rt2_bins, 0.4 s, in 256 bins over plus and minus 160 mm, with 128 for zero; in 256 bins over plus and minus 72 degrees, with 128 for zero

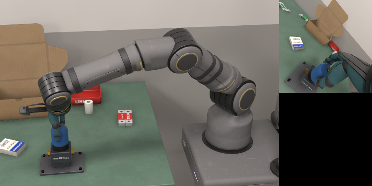R 547 38 109, 0 0 -100, -5 -100 0, 46, tips 13 11 105, 20 70 105, 5 68 105. Base. Camera 461 1104 808, -11 -87 -48, -99 12 1

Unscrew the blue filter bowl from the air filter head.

0 127 128 123 128 128 115 82 128 128 128 128 128 129 128 129 128 128 128 128
